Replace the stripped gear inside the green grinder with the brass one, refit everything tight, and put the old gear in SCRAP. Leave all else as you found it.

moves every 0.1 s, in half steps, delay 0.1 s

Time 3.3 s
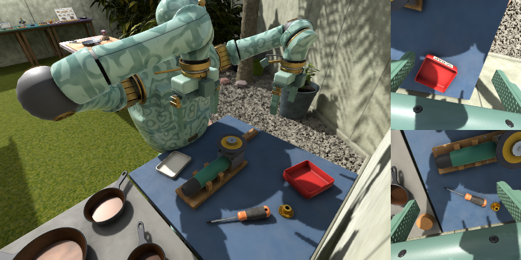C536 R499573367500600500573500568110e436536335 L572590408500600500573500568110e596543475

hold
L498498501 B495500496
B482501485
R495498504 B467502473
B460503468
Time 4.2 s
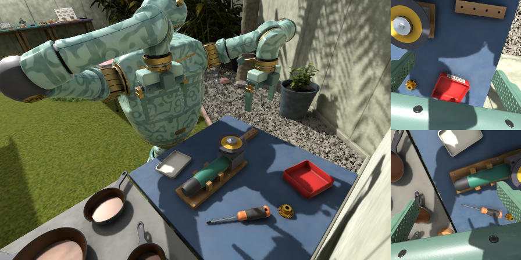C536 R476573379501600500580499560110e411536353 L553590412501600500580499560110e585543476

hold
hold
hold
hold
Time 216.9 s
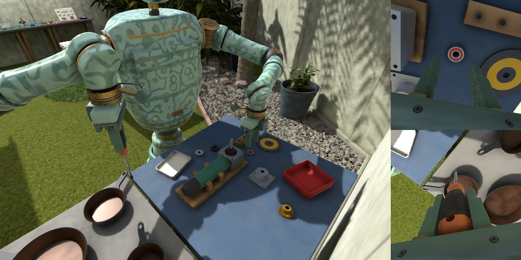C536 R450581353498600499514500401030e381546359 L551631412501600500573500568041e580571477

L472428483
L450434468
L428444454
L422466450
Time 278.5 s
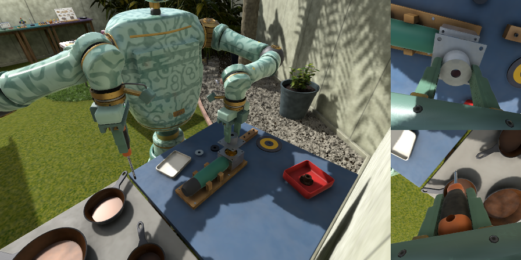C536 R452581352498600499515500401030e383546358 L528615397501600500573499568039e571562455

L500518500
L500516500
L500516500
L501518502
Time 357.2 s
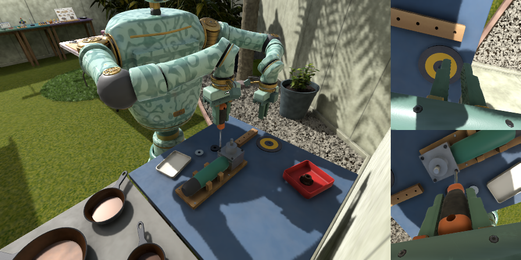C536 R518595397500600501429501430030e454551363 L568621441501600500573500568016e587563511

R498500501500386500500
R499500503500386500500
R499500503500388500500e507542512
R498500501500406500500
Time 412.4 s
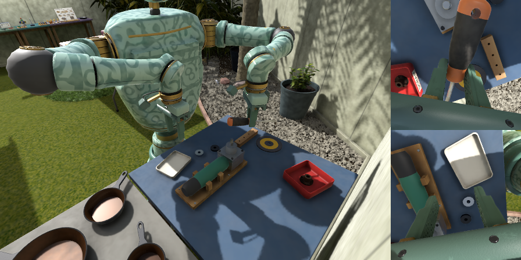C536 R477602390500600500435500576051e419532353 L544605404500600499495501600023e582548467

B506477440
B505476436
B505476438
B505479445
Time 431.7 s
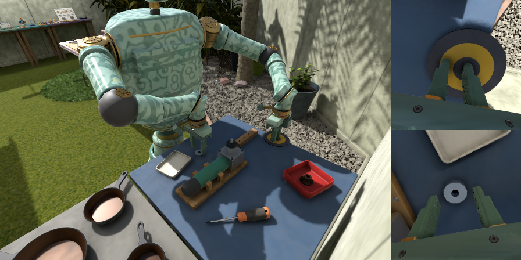C536 R497639412501600500432500573048e451559363 L582646432500600500573500568019e583574502

L501482504
L501456502
L501438502498498501506
L502436506494494507500
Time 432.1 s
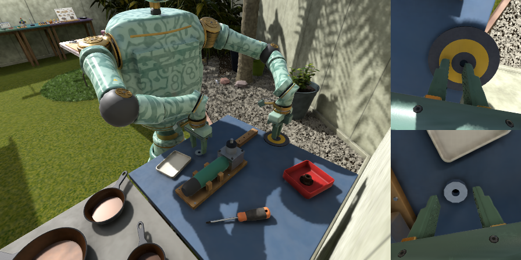C536 R498639412501600500432500573048e451559363 L582639433501600500573500568019e584572504

L504442516486486514500
L509452529472474528500
L513462540456464538500
L517474545443460541500
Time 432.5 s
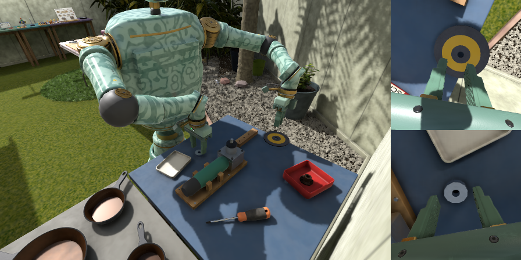C536 R498640412501600500432500573048e451559363 L584627437487597482560522577025e585565515

L520484542432462542500
R500500500 L520498531436472534500
L518512521445482525500
L514518514452490520500
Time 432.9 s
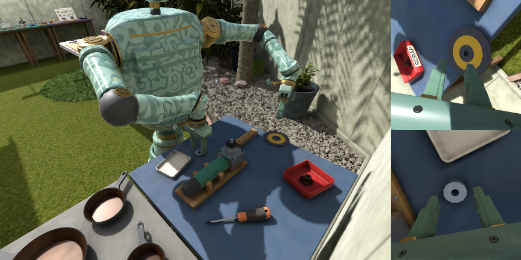C536 R498639412501600500432500573048e451559363 L587625445471572437530570566025e579555539

L508514505464496513500e485538512
L504508505477498508500e477558517
L504510511484496508500e475556518
L505508509485496506500e479542512
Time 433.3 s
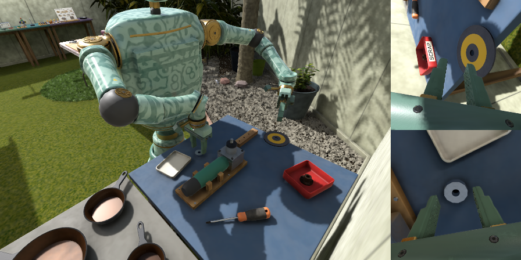C536 R498640412501600500432500573048e451559363 L589628447467552421520585548025e576562543

L501506504487500505500e481540507
L500508504487500505500
L501508504487500505500e477546502
L501506504487500505500e473552502
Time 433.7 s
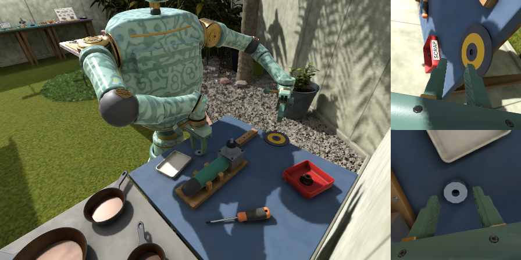C536 R498640412501600500432500573048e451559363 L589630448466542416516591539025e571571545

L500508504487500505500
L501506504485500506500
L501506504485500506500
L503516508474500512500
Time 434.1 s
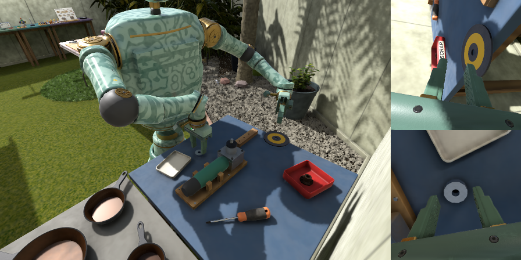C536 R498640412501600500432500573048e451559363 L590631449464531412512595529025e566581545

L509528514456500519500
L505546513459498517500
L496558506476500511500
L498548501489500504500
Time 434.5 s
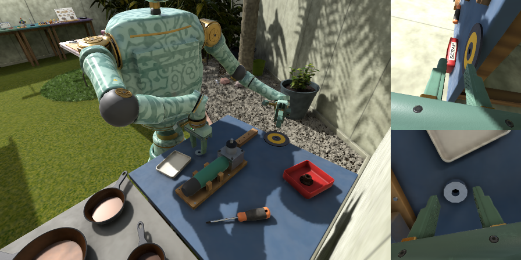C536 R498640412501600500432500573048e451559363 L591639451463503407501600503025e554603532

L499536498e497518452
L499520498e498508473
Le500502489
hold
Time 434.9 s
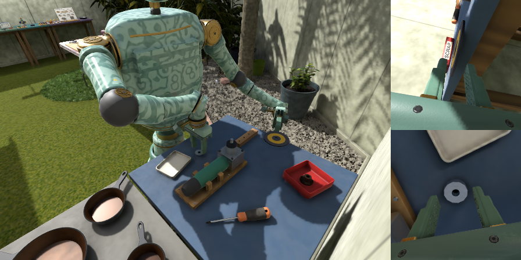C536 R498640412501600500432500573048e451559363 L591646451463500407500600500025e552608521

hold
L495500491
L490500480
L488498473e486514484
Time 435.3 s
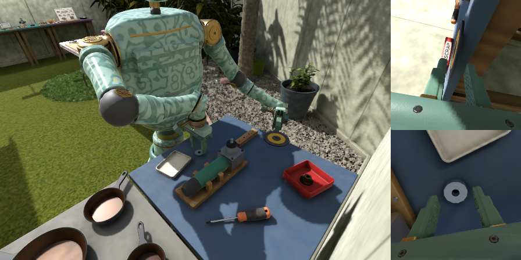C536 R498640412501600500432500573048e451559363 L590646450463500407500600500025e552609521

L488498473e481518477
L490498478e485514482
L494498483e491510486
Le495506493
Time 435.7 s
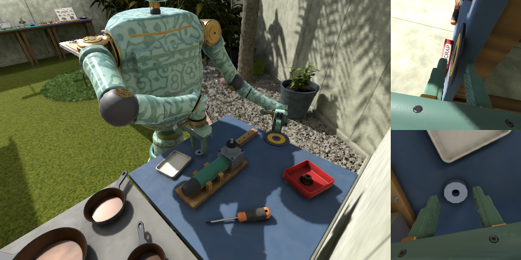C536 R498640412501600500432500573048e451559363 L588646444463500407500600500025e549611517

hold
hold
L500500500500500500474
hold
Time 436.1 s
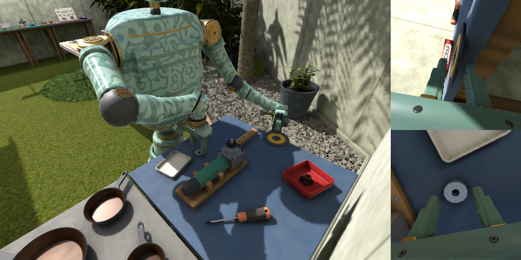C536 R498640412501600500432500573048e451559363 L588646444463500407500600500010e548612516

hold
L498498501
hold
hold
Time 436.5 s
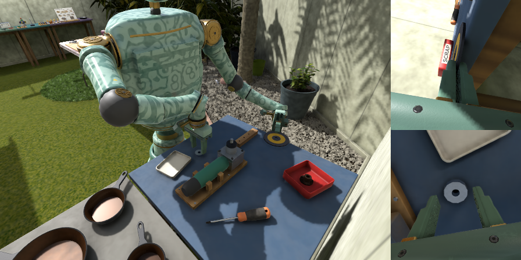C536 R498640412501600500432500573048e451559363 L588646444463500407500600500003e548612517

R500504500
R500512500
R501520502
R501524502
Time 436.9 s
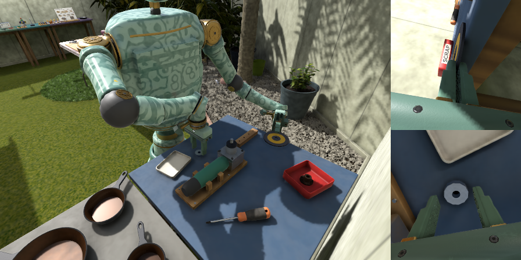C536 R498642412501600500432500573048e451561363 L588646444463500407500600500003e548612517

R498520501
R500512500
hold
hold
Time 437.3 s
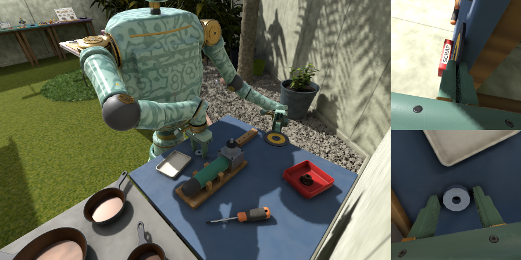C536 R498645412500600500432500573048e451563364 L588646444463500407500600500003e548612517

R498498501500500500460
R498498501500500500460
R500500500500500500465
hold
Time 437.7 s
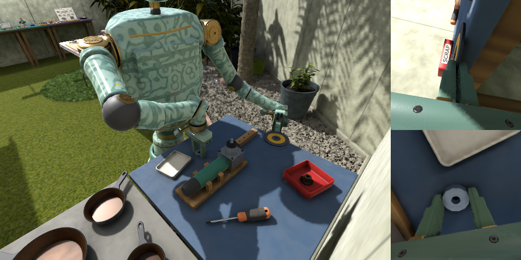C536 R498645412500600500432500573035e451563364 L588646444463500407500600500003e548612517

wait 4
R498500501
hold
hold
L500490500
L500480500e491504503
L498466501e484508508
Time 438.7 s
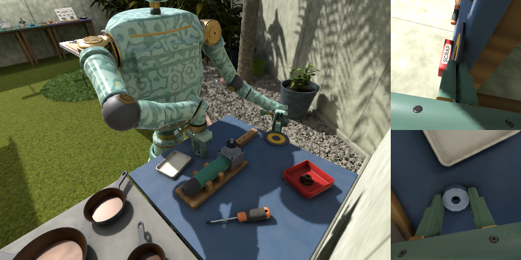C536 R498645412500600500432500573035e451563364 L588645444463500407500600500003e548612517

R498498501 L495450498e483506517
R498490501 L492432495e483502528
R498480501 L488420492e484500532
R500464500 L479416484498502501500e484500527
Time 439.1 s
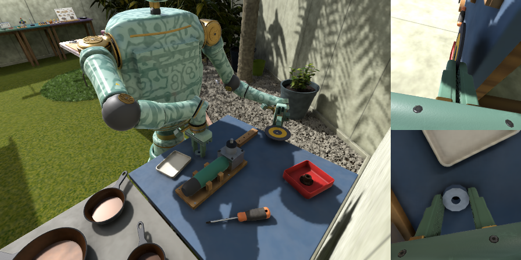C536 R498645412500600500432500573035e451563364 L587635443463501407500600501003e544613521

R500452500 L471422479498504501500
R500446500 L458438468498508501500
R502442499 L445458461498510501500
R512438493 L434472454498512501500
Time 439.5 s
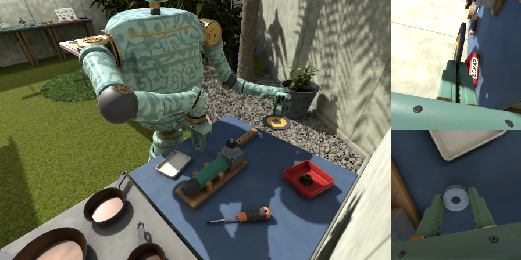C536 R498635412501600500432500573035e451556362 L581619438460501408500600501003e541613526

R526432484 L426482449498514501500
R550428473 L422488446498516501500e483516470
R572430463498500501500 L422488446498516501500e483516466
R584434456 L422488444500516500500e485514465
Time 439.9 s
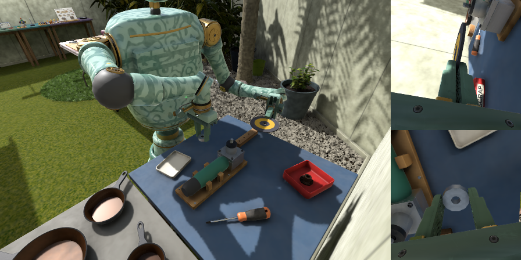C536 R504620409500600500432500573035e452545362 L565615427451500413500600501003e537616522

R588438455 L422488446500516500500e489512464
R579440460 L422486446498516501500e496506467
R563446468 L422488446498516501500
R539450479 L426490449500516500500
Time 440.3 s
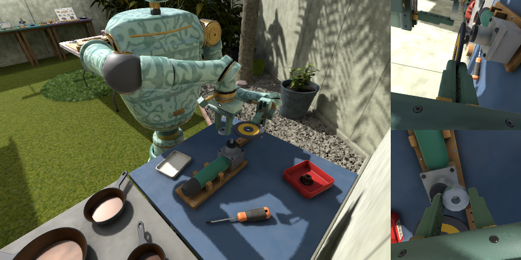C536 R522606399500600500432500573035e459538367 L548612414440500420500600500003e535618514

R519456489 L434494454500514500500
R507472495 L457502471
R500490500 L483512489500502500500
L496510500
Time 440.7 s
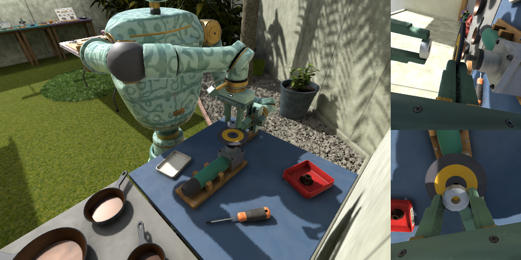C536 R528597396500600500432500573035e461533369 L534611404433500426500600500003e534619507

hold
hold
hold
L501500502498500501500
L503500501
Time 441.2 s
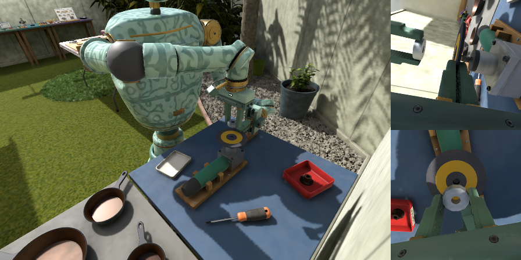C536 R528597396500600500432500573035e461533369 L533613404433501426500600501003e533620507

L502506499
L500512500
L498514501
L499512503
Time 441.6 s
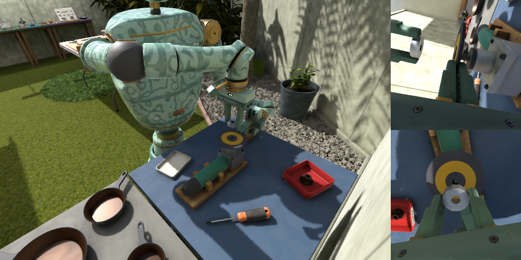C536 R528597396500600500432500573035e461533369 L534614404433500426500600500003e533620506

L498510501
hold
hold
hold
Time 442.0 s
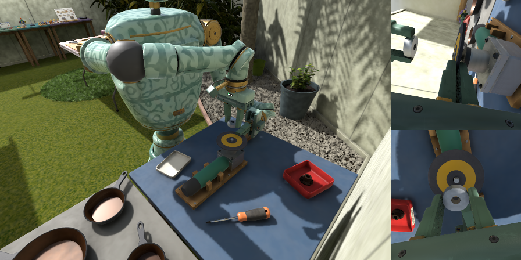C536 R528597396500600500432500573035e461533369 L534616404433500426500600500003e532620507

L501504502
L501510502
L501512502e492502495
L498512501
L498506501
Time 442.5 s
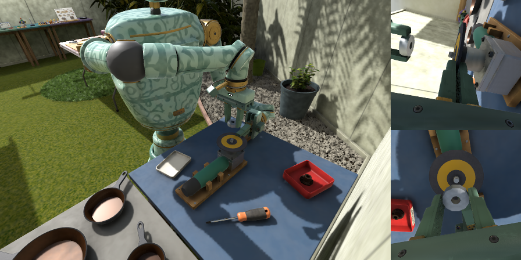C536 R528597396500600500432500573035e461533369 L534618405433500426500600500003e532620506

hold
hold
L500500500502500499523
hold
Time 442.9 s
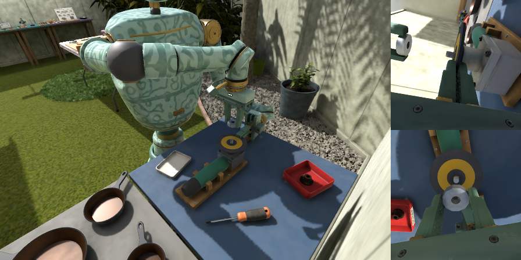C536 R528597396500600500432500573035e461533369 L534619404433500426500600500003e531620506

hold
hold
R500508500 L502500506
R499522503 L506500511
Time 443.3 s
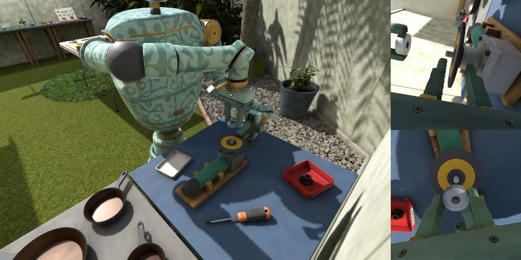C536 R528597396501600500432500573035e461533369 L534619404433500426500600501026e531620506

R499542503 L515498518
R499558503 L525496527
R500556500 L534494541
R500536500 L542486550
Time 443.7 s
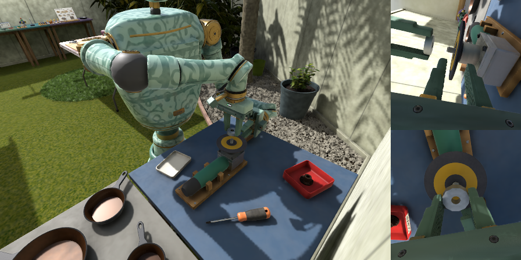C536 R528608397500600500432500573035e462539369 L539619409433501426500600501026e533619509

R498514501 L549478557
R498504501 L555472563e532482539
L549474557
L537478542
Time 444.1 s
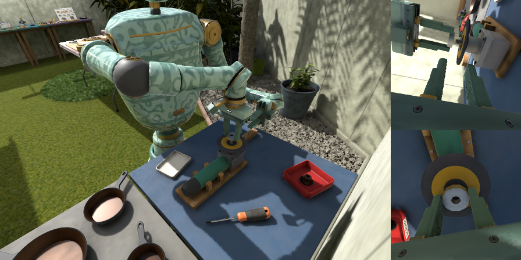C536 R528611396500600500432500573035e462543369 L550614422433501426500600501026e540616518

L522486526
L508494510
hold
hold
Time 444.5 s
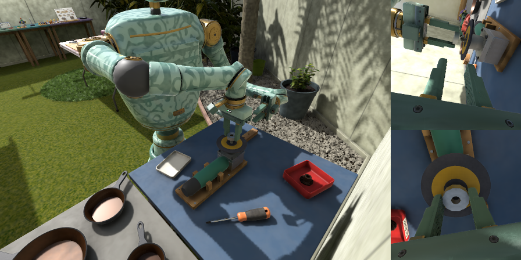C536 R528611396500600500432500573035e462543369 L554612427433501426500600501026e543613523

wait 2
R501498502
hold
R501506502
R498514501
